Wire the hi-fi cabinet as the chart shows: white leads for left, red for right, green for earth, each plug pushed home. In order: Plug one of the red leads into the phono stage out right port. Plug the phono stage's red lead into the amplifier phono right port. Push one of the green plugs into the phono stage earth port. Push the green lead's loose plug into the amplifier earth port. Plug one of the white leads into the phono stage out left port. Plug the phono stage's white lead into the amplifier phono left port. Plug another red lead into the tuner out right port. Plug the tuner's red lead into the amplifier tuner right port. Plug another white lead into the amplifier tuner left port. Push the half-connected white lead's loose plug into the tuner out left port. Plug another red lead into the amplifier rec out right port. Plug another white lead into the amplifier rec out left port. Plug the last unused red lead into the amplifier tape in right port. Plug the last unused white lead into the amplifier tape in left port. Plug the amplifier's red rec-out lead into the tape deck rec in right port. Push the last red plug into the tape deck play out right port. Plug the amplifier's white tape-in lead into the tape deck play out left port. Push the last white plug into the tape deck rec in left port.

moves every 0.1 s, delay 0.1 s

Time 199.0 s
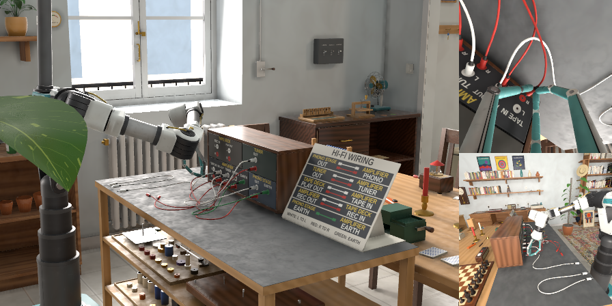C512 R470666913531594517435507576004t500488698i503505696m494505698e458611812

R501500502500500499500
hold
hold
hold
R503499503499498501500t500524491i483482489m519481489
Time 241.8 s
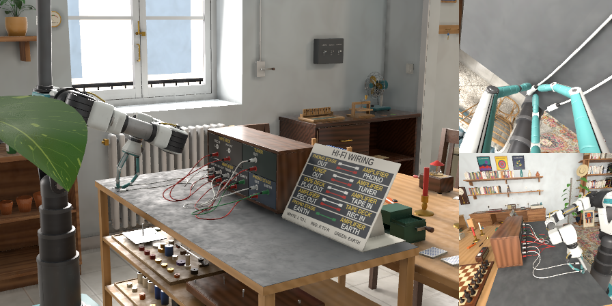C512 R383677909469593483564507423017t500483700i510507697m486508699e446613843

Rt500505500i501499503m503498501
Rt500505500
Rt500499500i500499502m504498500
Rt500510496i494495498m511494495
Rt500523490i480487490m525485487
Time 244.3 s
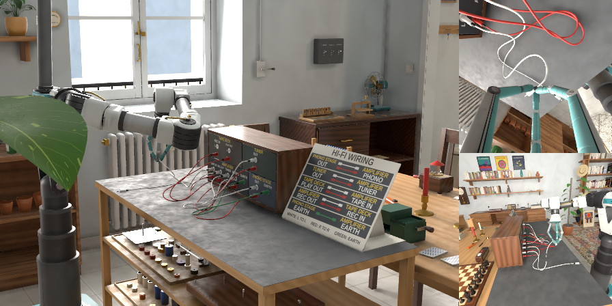C512 R429642890490593535411507455004t500488698i503505696m494505698e462597783

R571477479499563500500
R574479482500564499500
R575481485500562499500
R572485490500558499500
R567489495500549499500
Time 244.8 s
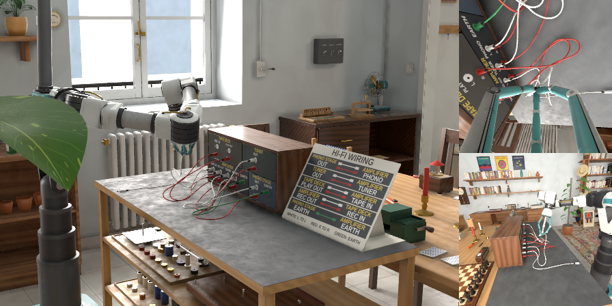C512 R460634882519593530407507537004t500489698i503506696m495506698e462590776

R558493500500535499500
R548496504500521499500
R535498506t500528489i475481485m530480483
R524500506t500523491i480484489m524484487
R514500506
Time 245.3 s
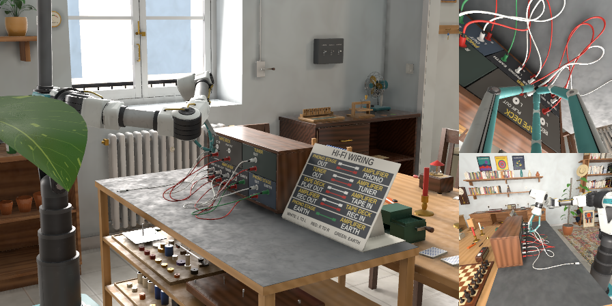C512 R484632881530594518434507575004t500489698i503506696m495506698e464588782

R508500505
hold
hold
hold
hold
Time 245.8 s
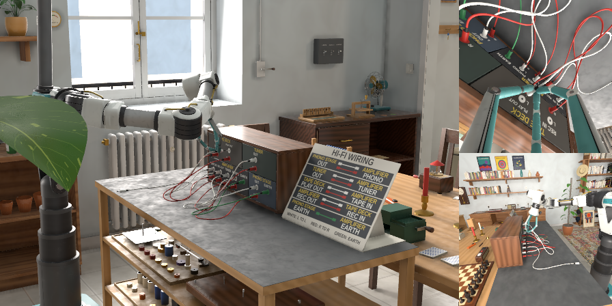C512 R488632882531593518435507575005t500489698i503506697m495506698e464588784

R505498503498498502500
R511498506496496503500
R514498508496496503500
R513498508497497502500
R511498507
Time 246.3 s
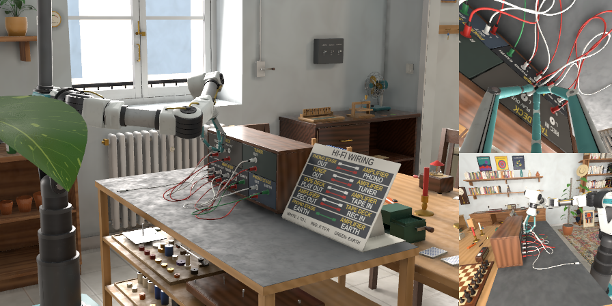C512 R492632884528595515432508573005t500489698i503506697m495506698e464587788

R511498507e501496505
R512498508
R514498509501500499500t500526490i474481485m526481485
R512498508t500529488i470478481m529478482
Rt500531486i465475477m531476479
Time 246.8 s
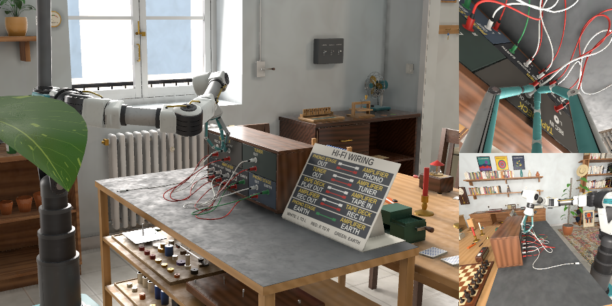C512 R495632886526595515431508572005t500490698i505508697m497507697e465586790

Ri466476479m532476478
hold
hold
hold
hold
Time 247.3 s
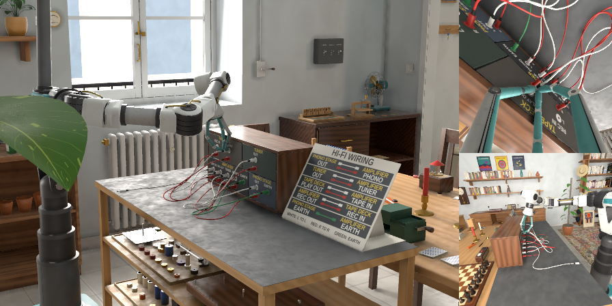C512 R496632887527595515431508572005t500492696i507508697m499508697e465586791

R500499501t500519493i476483488m520483488
R496498499t500505499i494496498m505496498
R494493497t500499500i501500500m499500500
R490487496t500499500i501500500m499501500
R483480493500496500500t500498499i502500499m499501499
R475474490500491500500t500497500i502500500m495502500
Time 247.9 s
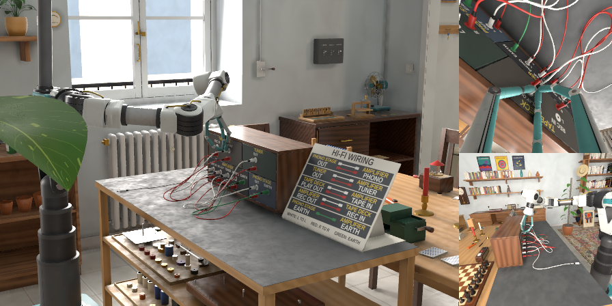C512 R495631886527595516431508572007t500491697i509509698m497508698e465585790

R462471488500477500500t500496502i503500501m491501501
R449469487500463500500t500496503i504499502m491500502
R437473489501450500500t500496502m494499502
R430479493501442500500m497499501
R427489498501437500500i501500500
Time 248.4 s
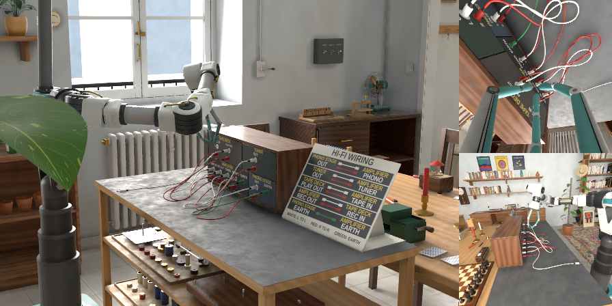C512 R480620882521595524412508546018t500485699i513508699m487509699e464583782

R427496502501436500500t500499500m499500500
R427504506501435501500
R428509509501435501500
R428515511501435501500
R429519513501435501500
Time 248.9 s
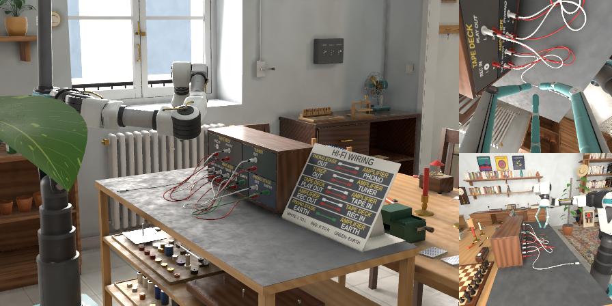C512 R451619883495594533407508463021t500483699i514508699m486509699e463587780

R429523515500435502500
R430528516500435502500
R430532518500435502500
R431538518500435502500
R431544519500435502500e490516566
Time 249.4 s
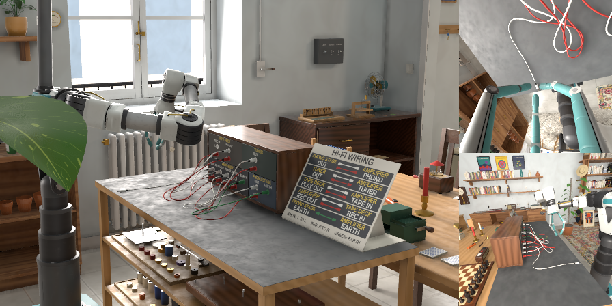C512 R422629888470594516470507405021t500483699i514508699m486509699e464596798

R433550519500436501500e487511567
R441553517500442501500e484511562
R450553513500450501500
R462552509500465501500
R472549505501480500500
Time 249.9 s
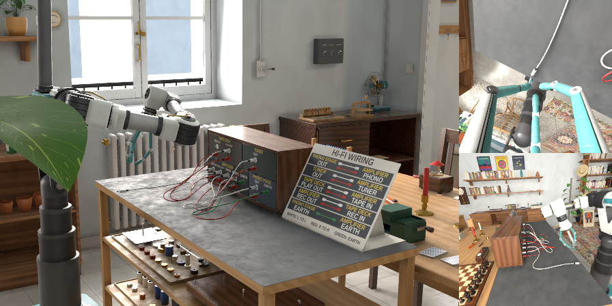C512 R396650893467593486554506416021t500483699i514508699m486509699e457603827

R482540503501491500500
R489529501
R494519500
R496511499
R497506498
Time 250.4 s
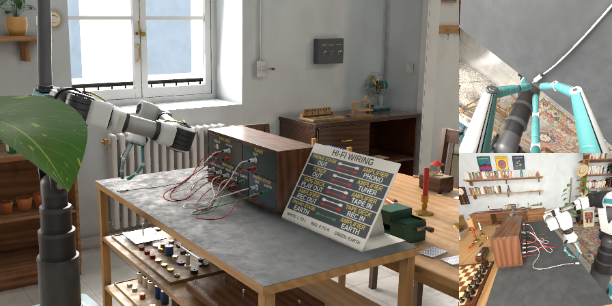C512 R390664894468593482564507423021t500483699i514508699m486509699e454609829

hold
hold
hold
R500515502500504500500
R501530503500506500500
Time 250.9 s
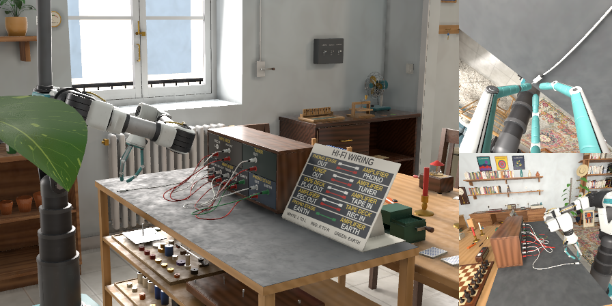C512 R390666894468593483563507423021t500483699i514508699m486509699e454610829

R501537502500506500500
R500533501
R499521501
R499511500
R499505500
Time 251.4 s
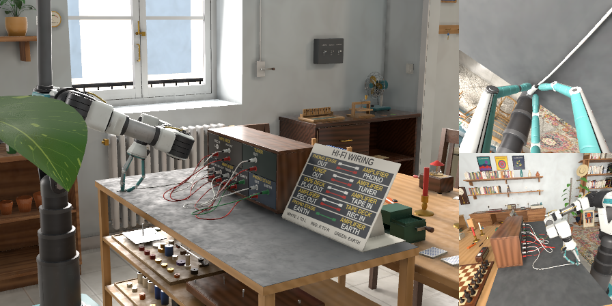C512 R390676894467593484559507420019t500483699i511508698m486509699e453615826

Ri505501502
Ri506502503
Ri508502504
Rt500502500i505501503m502498500
Rt500504500i502499503m504497500
Rt500504500i501499503
Rt500499500m504498500
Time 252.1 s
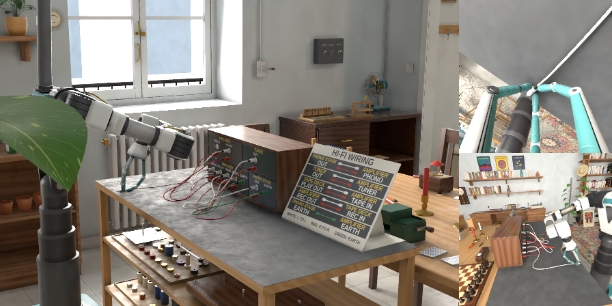C512 R391677894468593485559507420014t500485699i509507697m488507699e453615826

Rt500501500i504501502m501499500
Rt500514495i489492496m516491493
Rt500527489i475484487m530483484
Rt500534484i466478479m538477477
R498500499t500532485m534477479
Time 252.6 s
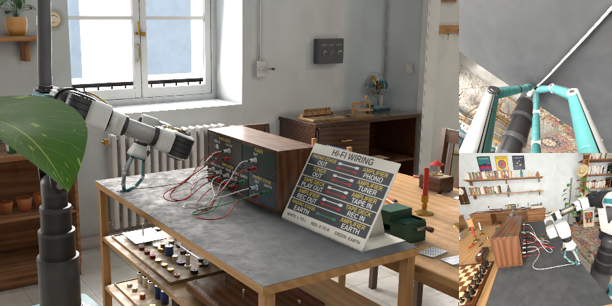C512 R390677894467593485559507420005t500487698i504505697m495506698e453615826

R498495499m533476479
R498488499499501500500i468477480m533475479
R500480499500506500500t500528489i472479483m529477482
R504472499500513500500t500521492i480483489m522481487
R512466498500527500500
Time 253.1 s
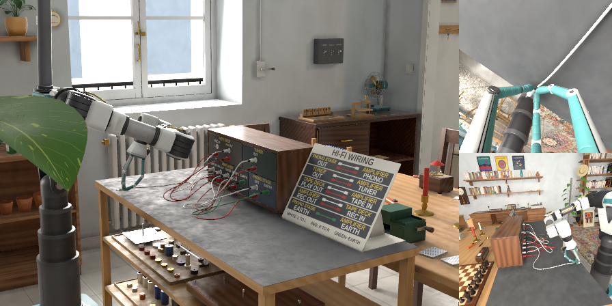C512 R390675894467593485558507419004t500489698i503505696m495506698e453614826

R519460497500540500500
R528458496500551500500m521481488
R534458495500558500500
R539460495500561500500
R541462496500562500500
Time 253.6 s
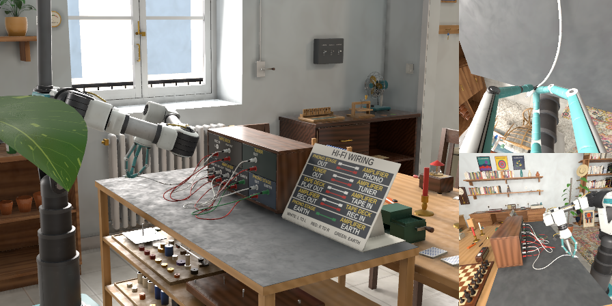C512 R398660894464593503510507401004t500488698i503505696m495505698e459609812

R543465497500562501500t500524491i478482487m523479486
R545467498500562501500t500527489i475479484m527477483
R547469499500562500500t500530487i471477481m531475480
R548471500499562500500t500532486i470477480m532474479
R550473502499563500500
